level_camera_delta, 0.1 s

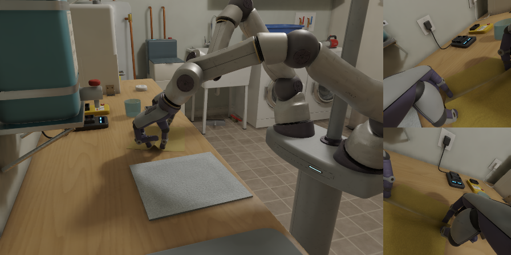R -97 385 1001, -1 98 -18, -98 3 21, 0, tips 19 42 134, 23 59 135, 6 32 78, -11 28 70. L -121 383 824, 3 98 17, 100 -2 -5, 13, tips 16 -19 137, 23 -61 138, 6 -37 99, -11 -31 88. Camera 398, 0 37 93, 100 0 0

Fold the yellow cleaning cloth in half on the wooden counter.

R501506500501500499500t499509498i499493497m500500500r500500500 L501508500500500499497t500500501i499505500m500500499r500500500
